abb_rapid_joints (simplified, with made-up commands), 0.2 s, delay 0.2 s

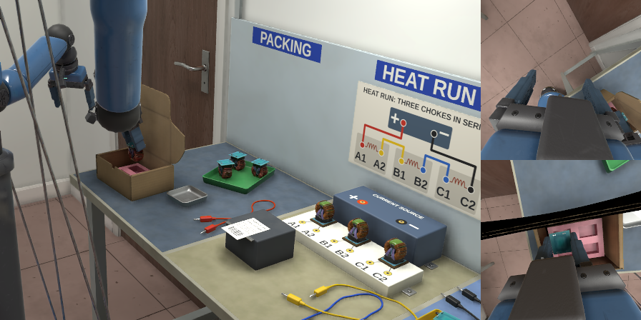R joints -43 15 82 -18 -88 64, 480 59 106, 32 -13 -94, -37 -93 1, 38. L joints 10 2 110 -3 -93 10, 507 302 173, 32 11 -94, 34 -94 0, 94. Torso joints 794. Base. Camera -819 -928 719, 83 42 -37, 47 -88 5
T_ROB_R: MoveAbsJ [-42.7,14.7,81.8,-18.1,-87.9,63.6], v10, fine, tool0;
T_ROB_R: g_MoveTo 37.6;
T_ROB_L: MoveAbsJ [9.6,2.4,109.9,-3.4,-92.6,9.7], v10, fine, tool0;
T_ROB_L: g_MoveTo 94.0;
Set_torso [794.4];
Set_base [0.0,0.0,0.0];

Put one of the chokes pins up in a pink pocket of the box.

T_ROB_R: MoveAbsJ [-42.5,15.0,74.6,-18.3,-81.3,65.6], v150, fine, tool0;
T_ROB_R: g_MoveTo 32.1;
Set_base [0.2,-0.1,0.0];
